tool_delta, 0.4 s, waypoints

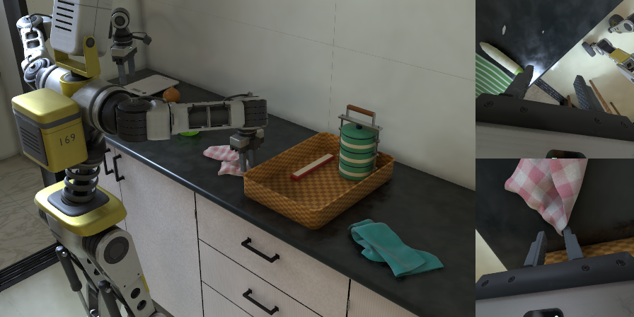R 11 919 1608, 1 100 0, 71 0 71, 30. L -407 704 1884, 0 100 0, -23 0 -97, 69. Base. Camera 962, -1 48 87, 100 2 0

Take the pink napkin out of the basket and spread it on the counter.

R493500494500500500501 L579533534500500478511 B500500500
